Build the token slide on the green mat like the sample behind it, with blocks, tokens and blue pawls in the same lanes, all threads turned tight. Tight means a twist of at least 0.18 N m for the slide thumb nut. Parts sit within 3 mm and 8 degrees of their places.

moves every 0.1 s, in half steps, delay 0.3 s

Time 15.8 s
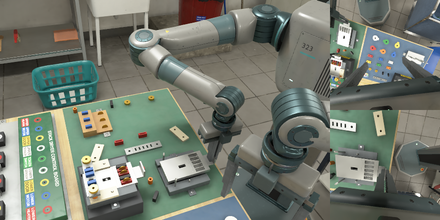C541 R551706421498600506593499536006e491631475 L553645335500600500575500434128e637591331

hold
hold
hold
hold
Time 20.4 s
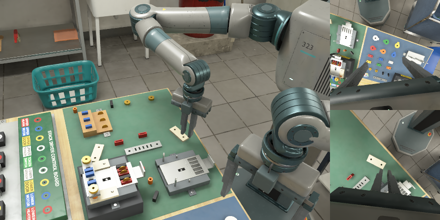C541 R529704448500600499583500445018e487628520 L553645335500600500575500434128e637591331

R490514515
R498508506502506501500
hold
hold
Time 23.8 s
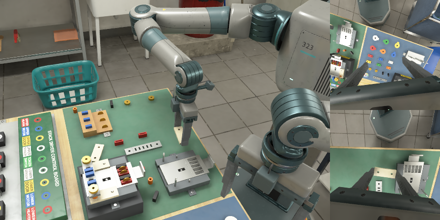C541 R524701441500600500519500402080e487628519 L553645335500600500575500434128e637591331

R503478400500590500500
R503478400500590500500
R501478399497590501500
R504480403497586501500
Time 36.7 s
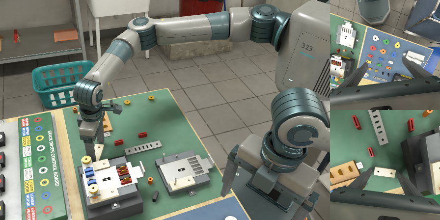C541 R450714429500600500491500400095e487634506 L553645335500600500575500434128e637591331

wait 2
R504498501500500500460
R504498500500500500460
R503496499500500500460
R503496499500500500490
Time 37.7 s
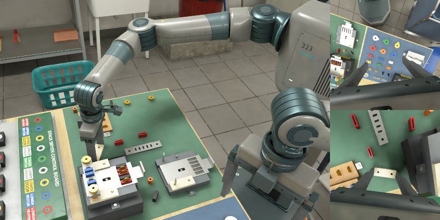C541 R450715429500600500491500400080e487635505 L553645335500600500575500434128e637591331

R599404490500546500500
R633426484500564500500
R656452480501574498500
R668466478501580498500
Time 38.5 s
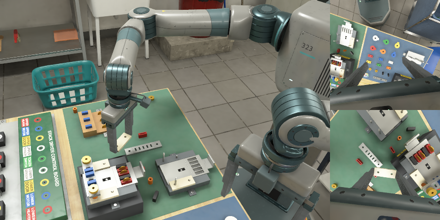C541 R476695426499600500449499414080e486627511 L553645335500600500575500434128e637591331

R622500486501558498500
R591514489501542498500
R559522493501528498500
R533524498
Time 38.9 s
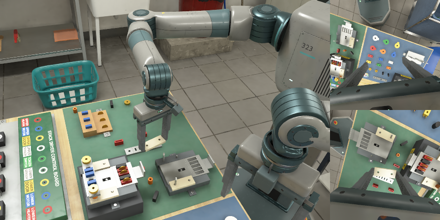C541 R503691422499600500417499445080e486628506 L553645335500600500575500434128e637591331

R515518500
R506510500
hold
hold
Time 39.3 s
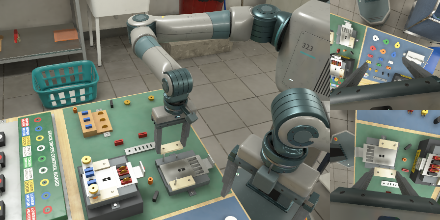C541 R515694421500600500407500463080e486629501 L553645335500600500575500434128e637591331

hold
hold
R503502499
R503508499
R503512499
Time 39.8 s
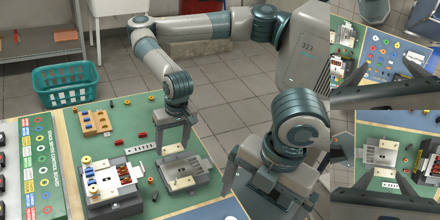C541 R515696421500600500407500463080e486630501 L553645335500600500575500434128e637591331

R502512501
R502510501
R502510501
R502512501
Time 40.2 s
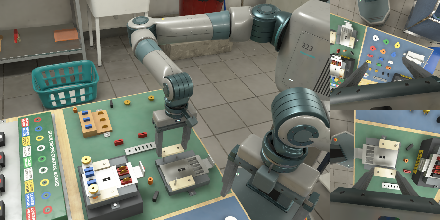C541 R515698421500600500407500463080e487631500 L553645335500600500575500434128e637591331

R502512501
R502512501
R504512501
R504516501
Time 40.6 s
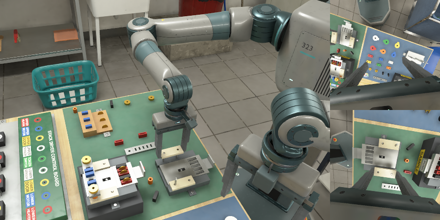C541 R515700421500600500407500463080e487632501 L553645335500600500575500434128e637591331

R504520501
R502500501501500498500
hold
hold
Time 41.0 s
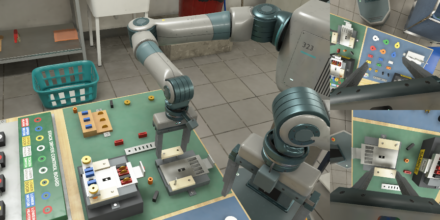C541 R515700421498600500407498463080e487633501 L553645335500600500575500434128e637591331

hold
hold
hold
hold
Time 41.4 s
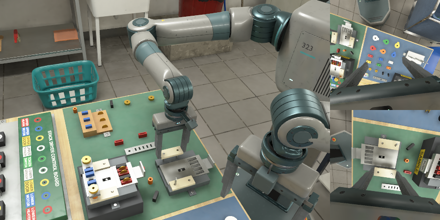C541 R515700421499600500407499463080e487633501 L553645335500600500575500434128e637591331

R504498501501500498500
R501498503
hold
R500498504
hold
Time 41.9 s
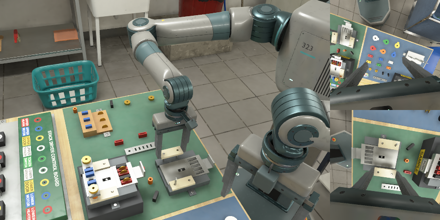C541 R515700421499600500407499463080e487633501 L553645335500600500575500434128e637591331

R502498501
R503504499
R503508499
R503512499
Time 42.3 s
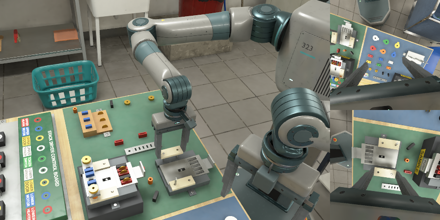C541 R515700421500600500407500463080e487633501 L553645335500600500575500434128e637591331

R503512499
R503512499
R503510499
R502510501
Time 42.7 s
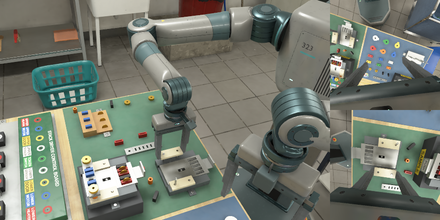C541 R515701421500600500407500463080e487633501 L553645335500600500575500434128e637591331

R502510501
R502512501
R502512501
R502512501
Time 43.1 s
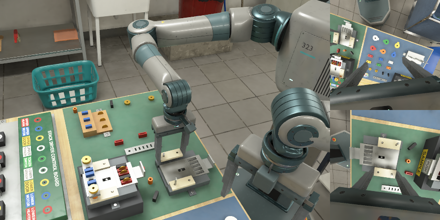C541 R515704421500600500407500463080e487634501 L553645335500600500575500434128e637591331

R502512501
R502512501
R502510501
R503506499
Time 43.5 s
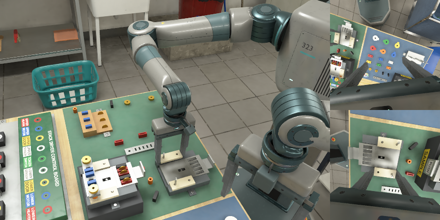C541 R515706421500600500407500463080e487636501 L553645335500600500575500434128e637591331

R503502499
hold
hold
hold
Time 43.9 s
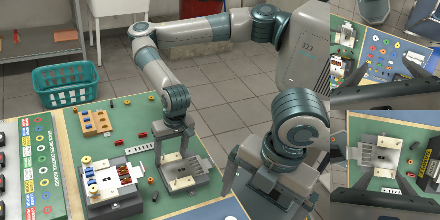C541 R515708421500600500407500463080e487637501 L553645335500600500575500434128e637591331

R502498501500500500510
R502498501500500500509
hold
R502482501500498500500
R501460498500494500500
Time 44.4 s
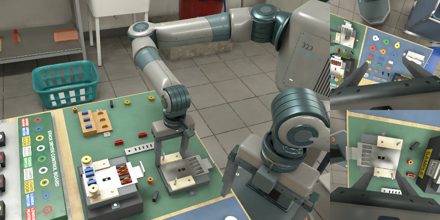C541 R515708421500600500407500463090e487637501 L553645335500600500575500434128e637591331

R494438489499476502500
R484430474500452500500
R474432462500430500500
R468440457500420500500
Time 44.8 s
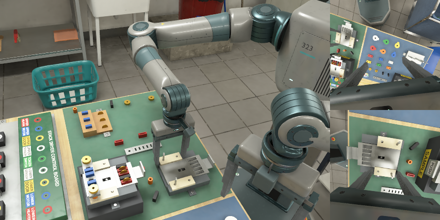C541 R514706421500600500407500462089e487636501 L553645335500600500575500434128e637591331

R465446454500414500500
R465450454500414500500e500470461
R465454454500412500500e502470458
R466464454499414502500e503476460
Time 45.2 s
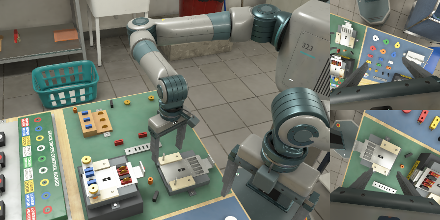C541 R511695416500600500425500434089e487630497 L553645335500600500575500434128e637591331

R468480457499416502500e504486463
R471498460499424502500
R477520467499438502500
R484542476500454500500
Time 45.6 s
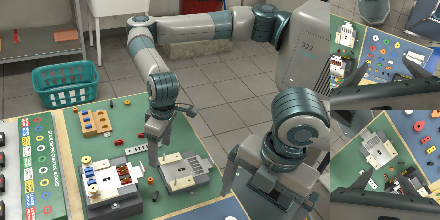C541 R504688408501600500466500406089e487625491 L553645335500600500575500434128e637591331

R491560486500470500500
R494568493499482502500
R499566497
R500558500
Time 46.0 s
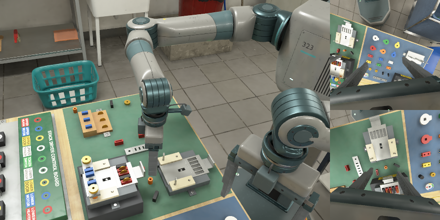C541 R500690402500600500504500400089e488626486 L553645335500600500575500434128e637591331

R502544501
R502530501
R504516501
hold
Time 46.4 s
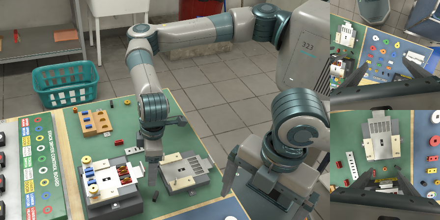C541 R499701401500600500512500401089e488631485 L553645335500600500575500434128e637591331

hold
R502498501
hold
hold
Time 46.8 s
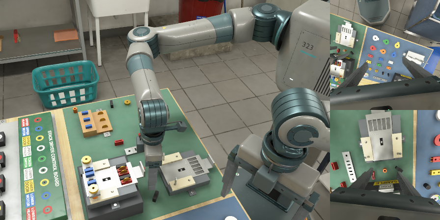C541 R499706401500600500512500401089e489633485 L553645335500600500575500434128e637591331

hold
R502498501500500500460
R502502501500500500460
R502510501500500500460
R502518501500500500480
R502524501
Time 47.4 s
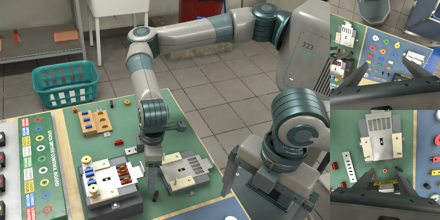C541 R499706401500600500512500401065e489633485 L553645335500600500575500434128e637591331

R502530501
R502534501
R502526501
hold
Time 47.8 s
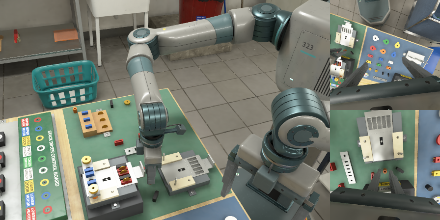C541 R499709401500600500512500401030e489635485 L553645335500600500575500434128e637591331

hold
hold
R504498501
hold
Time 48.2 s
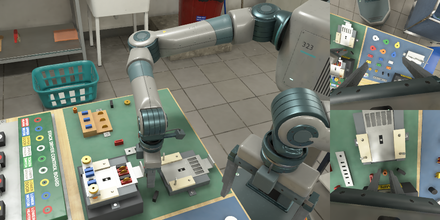C541 R498713401500600500512500401030e489637485 L553645335500600500575500434128e637591331

hold
R502498501500500500470
hold
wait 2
R504494500
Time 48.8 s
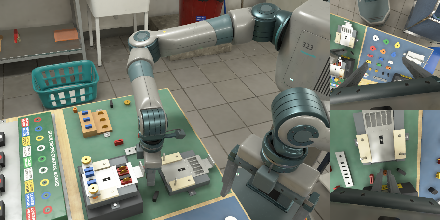C541 R499713401500600500512500401015e489637485 L553645335500600500575500434128e637591331

R504470500
R512442496
R537416489
R564408480
R588416473
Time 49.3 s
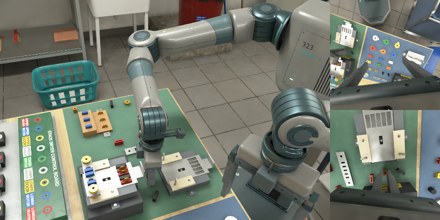C541 R499711401500600500512500401015e489637485 L553645335500600500575500434128e637591331

R595432471
R581458474
R561480481
R539496489
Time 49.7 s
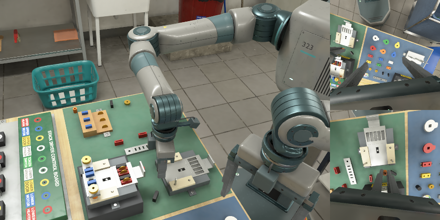C541 R509697397500600500512500401015e489631482 L553645335500600500575500434128e637591331

R521504495
hold
hold
R502500501
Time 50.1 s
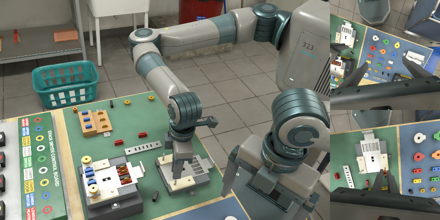C541 R519694394500600500512500401015e491629475 L553645335500600500575500434128e637591331

hold
hold
hold
hold
R501500503
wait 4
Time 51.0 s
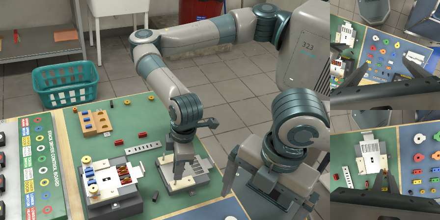C541 R519695394500600500512500401015e491630474 L553645335500600500575500434128e637591331

R502502501
R500506500
R500510500
R502512501
R502512501
R502512501
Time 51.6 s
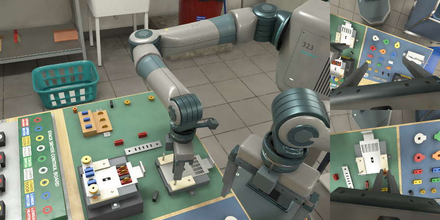C541 R519695394500600500512500401015e491630474 L553645335500600500575500434128e637591331

R502512501
R502512501
R502512501
R502512501e501504498
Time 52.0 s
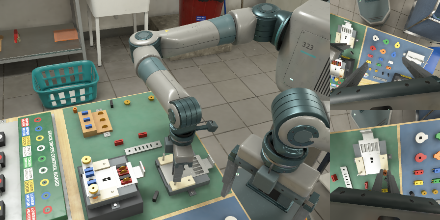C541 R519698394500600500512500401015e491632475 L553645335500600500575500434128e637591331

R502512501e501504498
R501512503e501504498
R502510501e501506496
R504512501
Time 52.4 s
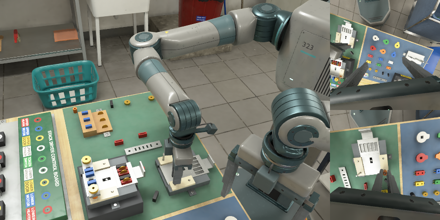C541 R519700394500600500512500401015e491633475 L553645335500600500575500434128e637591331

R504512501
R504512501
R502512501
R502510501
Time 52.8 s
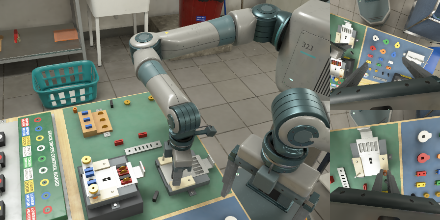C541 R519703394500600500512500401015e491633475 L553645335500600500575500434128e637591331

R502508501
hold
hold
R502500501500500500515
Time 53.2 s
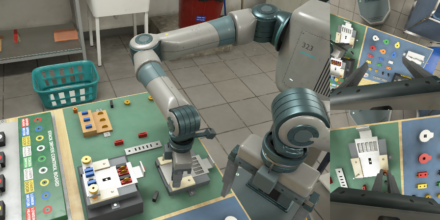C541 R519705394500600500512500401015e491634475 L553645335500600500575500434128e637591331

hold
hold
hold
R502492501
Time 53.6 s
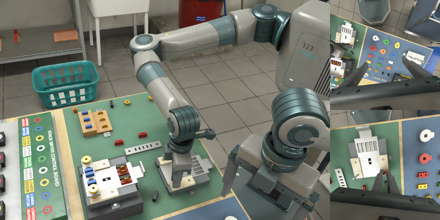C541 R519705394500600500512500401015e491635475 L553645335500600500575500434128e637591331

R501470503
R497446507
R474428528500506500500
R444430553500514500500
R412454581500522500500
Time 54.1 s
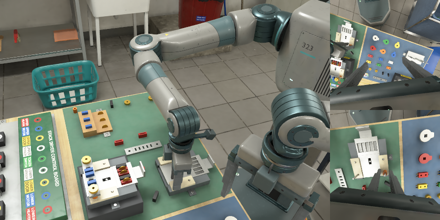C541 R519705394500600500512500401030e491634475 L553645335500600500575500434128e637591331

R394482600500524500500
R382502608500526500500
R379510611500528500500
R379512611500528500500
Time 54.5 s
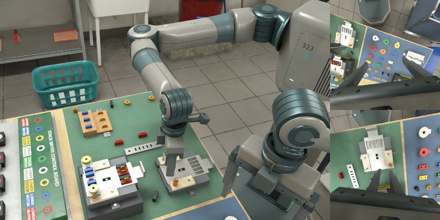C541 R511694401500600500505500400030e488629483 L553645335500600500575500434128e637591331

R381512610502528501500e501492606
R381510610502528501500
R381510610502528501500
R381510610502528501500
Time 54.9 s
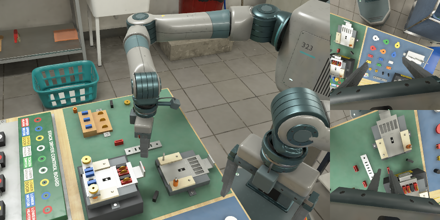C541 R491695419500600499490500401030e486628504 L553645335500600500575500434128e637591331

R380512612499528502500
R381510610499528502500
R381510610499526502500
R381510610501526503500
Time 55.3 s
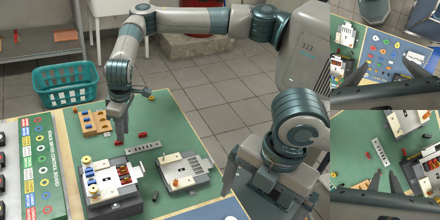C541 R470697437501600500474500403030e487627521 L553645335500600500575500434128e637591331

R381510610501526503500
R382510608501528503500e502496512
R384510607501528503500
R392512599501526503500
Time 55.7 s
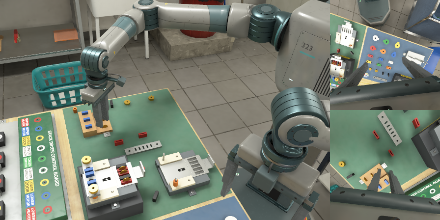C541 R450700455501600499459500409030e489627531 L553645335500600500575500434128e637591331

R405514587501522503500
R426516567501516503500
R447516548501512503500
R470514527
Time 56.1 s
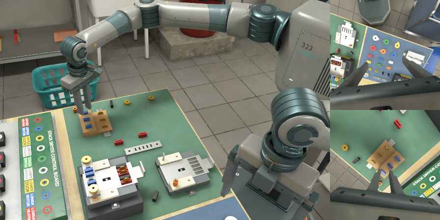C541 R430702473501600500445500416030e490626533 L553645335500600500575500434128e637591331

R486510514
hold
hold
hold
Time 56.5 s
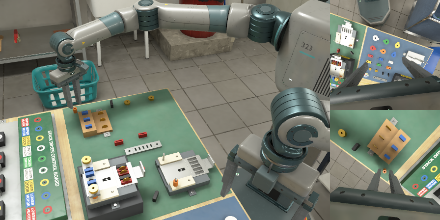C541 R419705483501600500439500421030e489628531 L553645335500600500575500434128e637591331

R503498499500502500500
hold
R503506499
R504522500
R504534500
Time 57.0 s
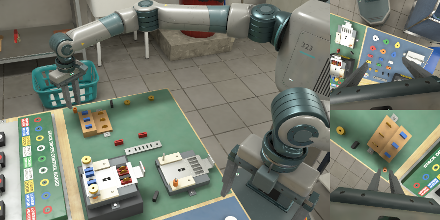C541 R418706483500600500438500421030e489628530 L553645335500600500575500434128e637591331

R504540500
R504530500
R504516500
hold
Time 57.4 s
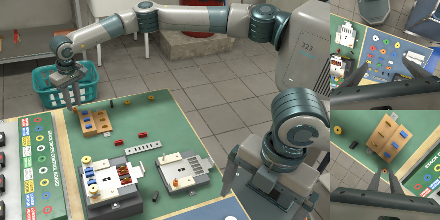C541 R418709483500600500438500422030e489630529 L553645335500600500575500434128e637591331

hold
R504498501
hold
hold
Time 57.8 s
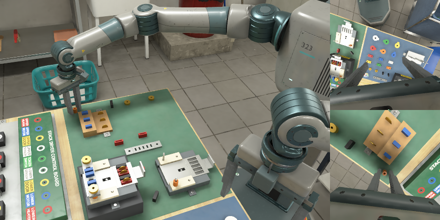C541 R418714483500600500438500422030e489631529 L553645335500600500575500434128e637591331

hold
R504496500
R505494498
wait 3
R504496501500500500470
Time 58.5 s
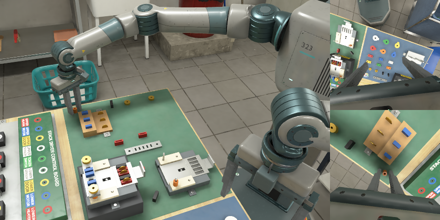C541 R418714483500600500438500422030e489631529 L553645335500600500575500434128e637591331

hold
hold
hold
R503492499
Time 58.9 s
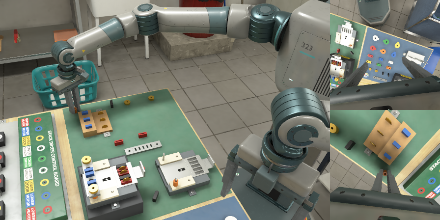C541 R419713483500600500438500422015e489631529 L553645335500600500575500434128e637591331

R504470500
R510440496
R535414477
R565404455
R601424430
